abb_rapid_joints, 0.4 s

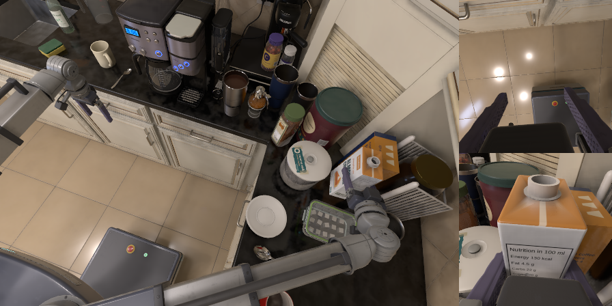R joints 57 144 185 61 -62 -76, 661 -776 1117, 91 3 -42, 4 -100 0, 57. L joints 0 70 116 0 -90 0, 636 170 981, 0 0 -100, 0 -100 0, 80. Torso joints 730. Camera 286 -441 1725, 45 8 -89, 32 -95 7
T_ROB_R: MoveAbsJ [57.2,143.6,184.8,61.5,-62.4,-75.9], vmax, fine, tool0;
T_ROB_R: g_MoveTo 57.2;
T_ROB_L: MoveAbsJ [0.1,69.5,116.2,0.0,-90.1,-0.1], vmax, fine, tool0;
T_ROB_L: g_MoveTo 80.0;
Set_torso [729.9];

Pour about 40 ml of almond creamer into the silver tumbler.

T_ROB_R: MoveAbsJ [58.2,139.4,180.5,61.9,-63.2,-76.5], vmax, fine, tool0;
T_ROB_R: g_MoveTo 54.5;
